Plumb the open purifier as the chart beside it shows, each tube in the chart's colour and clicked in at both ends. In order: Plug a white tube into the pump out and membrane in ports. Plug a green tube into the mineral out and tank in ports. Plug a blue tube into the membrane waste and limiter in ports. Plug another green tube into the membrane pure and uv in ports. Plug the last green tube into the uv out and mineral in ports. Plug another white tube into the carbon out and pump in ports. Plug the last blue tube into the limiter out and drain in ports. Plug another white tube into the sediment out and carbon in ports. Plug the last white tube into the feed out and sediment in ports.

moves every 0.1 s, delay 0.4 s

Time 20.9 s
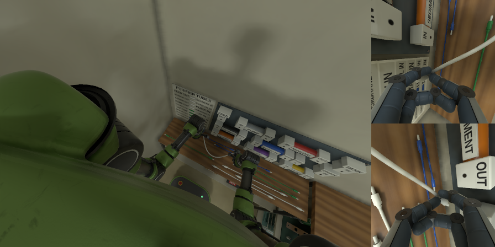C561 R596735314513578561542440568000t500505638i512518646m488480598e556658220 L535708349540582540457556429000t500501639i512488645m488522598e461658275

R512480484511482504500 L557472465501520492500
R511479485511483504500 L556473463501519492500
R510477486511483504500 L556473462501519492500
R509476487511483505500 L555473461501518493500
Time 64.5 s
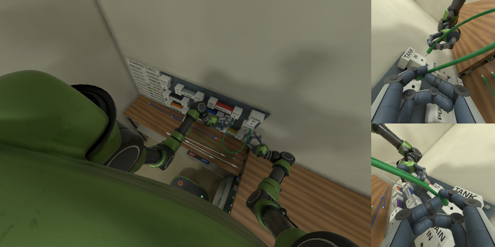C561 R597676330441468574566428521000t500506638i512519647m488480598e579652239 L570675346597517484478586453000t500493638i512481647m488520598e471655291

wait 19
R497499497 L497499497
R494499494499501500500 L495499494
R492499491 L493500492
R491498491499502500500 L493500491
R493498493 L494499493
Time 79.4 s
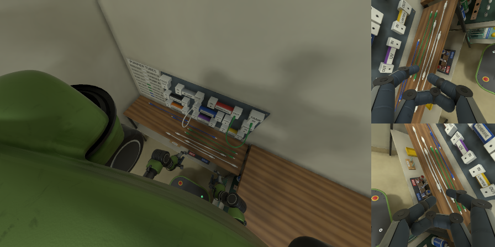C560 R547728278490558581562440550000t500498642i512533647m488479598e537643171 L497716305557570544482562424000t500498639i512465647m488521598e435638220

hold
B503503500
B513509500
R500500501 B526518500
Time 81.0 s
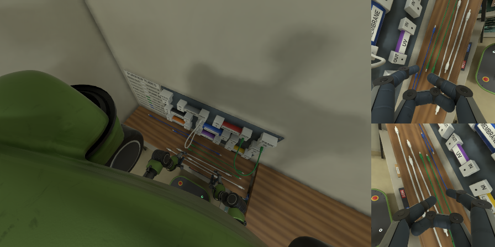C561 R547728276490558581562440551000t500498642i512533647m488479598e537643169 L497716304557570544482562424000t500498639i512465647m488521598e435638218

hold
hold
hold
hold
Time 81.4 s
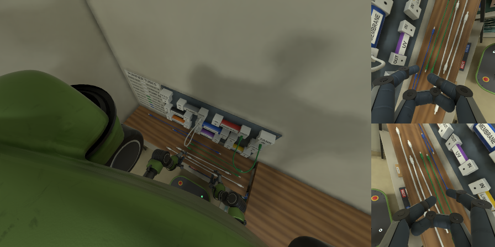C560 R547728278490558581562440550000t500498642i512533647m488479598e537643172 L497716305557570544482562424000t500498639i512465647m488521598e435638220

hold
hold
hold
R503506507496503498500 L497507511500497503500
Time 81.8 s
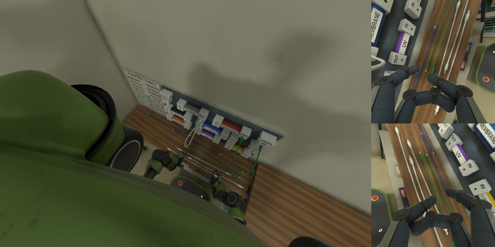C560 R547728278490558581562440550000t500498642i512533647m488479598e537643172 L497716305557570544482562424000t500498639i512465647m488521598e435638220

R505511514493506497500 L494514522500493506500
R508518523489510494500 L491523535501489509500
R508522528486512493500 L488529544501487511500
R508525534485515491500 L486532551501485513500
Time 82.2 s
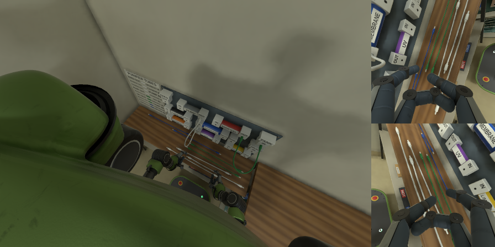C560 R548729279492559580562440551000t500498642i512533647m488479598e538643171 L497717306555570545482562424000t500498639i512465647m488521598e435639220

R507526536484516490500 L484533555501484513500
R506525538483517489500 L482533556500484513500
R505524538483518489500 L481532555500484513500
R505521538482518489500 L481530554500484513500
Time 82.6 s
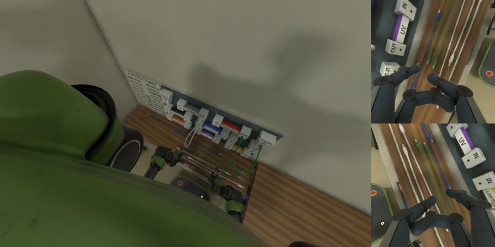C560 R550735286504569573564443551000t500498642i512533647m488479598e550648178 L493725318543575551485561422000t500498639i512465647m488521598e439645228

R506519538482518489500 L481529553500484513500
R507515538482518490500 L481527552500485512500
R508513538482518490500 L481526552500485512500
R509510537482517490500 L482525551500486512500
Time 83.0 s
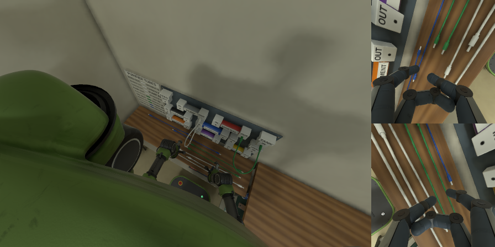C560 R552743296524579557567444549000t500498642i512533647m488479598e557655195 L487735334523579557490560420000t500498639i512465647m488521598e447652241

R509509537483517490500 L484523550500486512500
R511506536484515491500 L488520548500488510500
R512505535487513493500 L492517545500489508500
R513504532490509495500 L498514539500492506500
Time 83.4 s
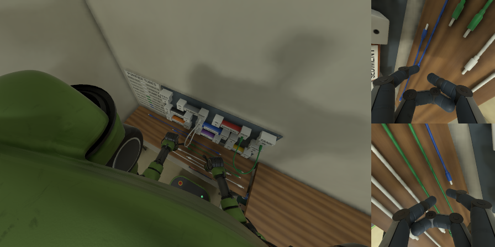C561 R555748308542584534570446547000t500498642i512533647m488479598e555658218 L481744351503581559495559419000t500498639i512465647m488521598e453657257

R512505527494506497500 L502512532500495504500
R510507520497503498500 L505510523
R507508513 L505509514
R505506507 L504506507
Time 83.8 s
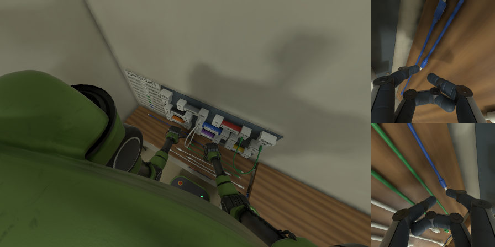C561 R560751319554583513572447545000t500498642i512533647m488479598e552655241 L478751366487580558500558419000t500498639i512465647m488521598e459658273

hold
hold
hold
hold
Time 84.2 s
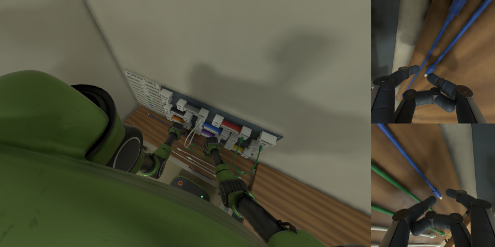C561 R562753323555583511572447544000t500498642i512533647m488479598e551651252 L479753371485580558500558419000t500498639i512465647m488521598e462657281

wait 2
R500499498
L500499498
hold
R500499498
hold
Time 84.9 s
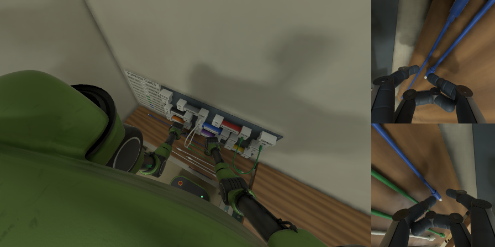C561 R562753324555583511572447544000t500498642i512533647m488479598e552651253 L479754372485580558500558419000t500498639i512465647m488521598e462657282

hold
hold
Rt500503498
hold
Rt500503498
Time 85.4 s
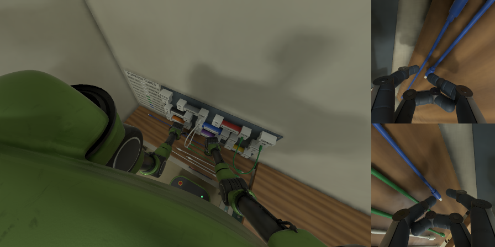C561 R562753324555583511572447544000t500500641i512533647m488479598e552651253 L479754371486580558500558419000t500498639i512465647m488521598e462657282

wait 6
R500504499 L500503499
R500509500 L500508499
R500512500 L500511499500500501500
R500513501500501500500 L500512499
R500511500 L500511499
R500510499 L500510499
R500506499500500500500
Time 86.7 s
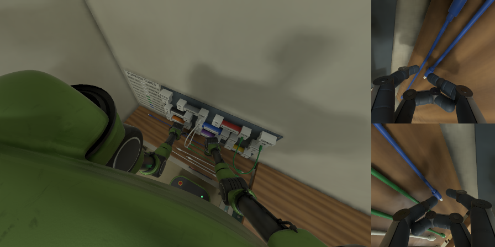C561 R562755324555583511572447544000t500500641i512533647m488479598e551650255 L479755372485580558500558419000t500498639i512465647m488521598e463657283

L500503499
hold
Rt500499502 Lt500498500
Rt500498502
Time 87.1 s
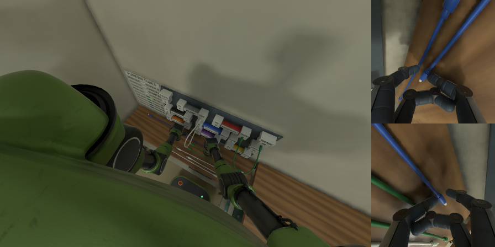C561 R562759324555583510572447544000t500501640i512533647m488479598e551648259 L479759371485580558500558419000t500498639i512465647m488521598e463657285

Rt500497503 Lt500498501
Rt500498502i500491500 Lt500499501
Rt500499501i500479499
Rt500504497i500474495 Lt500501500
Rt500506494i500475493
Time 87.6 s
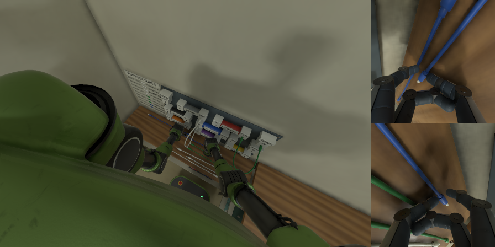C561 R562759324555583510572447544000t500502640i512533647m488479598e551648261 L479760372485580558500558419000t500495639i512465647m488520598e464657286

Rt500509492i500473488 Lt500502500
Rt500511491i500472486 Lt500502500
R501500498t500512492i500472486 Lt500503500
Rt500514492i500472486 Lt500503501
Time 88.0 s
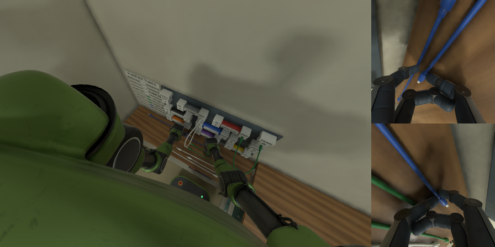C561 R562759324555583510572447544000t500503639i512518646m488479598e551648261 L479760372485580558500558419000t500495639i512465647m488520598e464657286

Rt500516492 Lt500502502
Rt500518491i500472485 Lt500502503
Rt500520490 Lt500501504
Lt500501504
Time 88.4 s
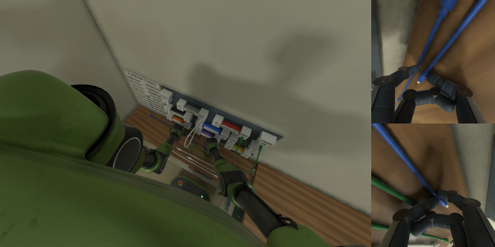C561 R562759324555583510572447544000t500503638i512516646m488479598e551648260 L479760372485580558500558419000t500497638i512465647m488521598e464657285

hold
Lt500501502
Lt500502500
Lt500508503i500509500
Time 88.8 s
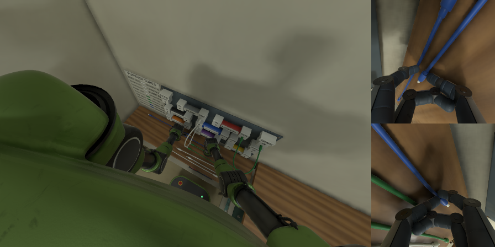C561 R562759324555583510572447544000t500506639i512518646m488481599e551648260 L479759372485580558500558419000t500496640i512465647m488520598e464657285

Li500519501
Lt500498498i500524497
Lt500495496i500525495
Lt500495496i500527490
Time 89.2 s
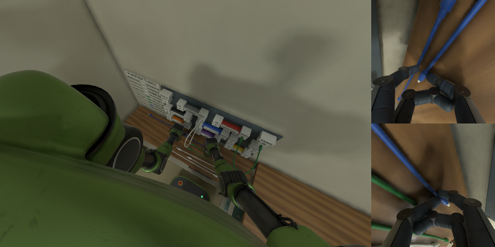C561 R562759324555583510572447544000t500506640i512518646m488481599e551648260 L479759372485580558500558419000t500496639i512467647m488520598e464657285

Li500529486
Li500529486
L500501498500500500500
Li500528485
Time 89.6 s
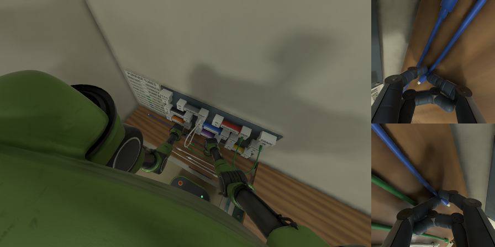C561 R562759324555583510572447544000t500506640i512518646m488481599e551648260 L479759372485580558500558419000t500497638i512482647m488521598e464657285

Lt500494496
hold
hold
R499493498 L500493496
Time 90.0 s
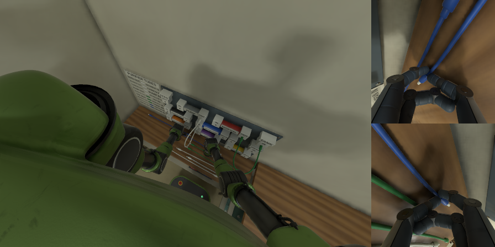C561 R562759324555583510572447544000t500506640i512518646m488481599e551648260 L479759372485580558500559419000t500498639i512484646m488521598e464657285

R498485496 L499485494
R496474493 L498474491
R495468489501499500500 L498466488500501500500
R497468485502496500500 L498462480500504499500
R500473481504492501500 L500461473501507498500
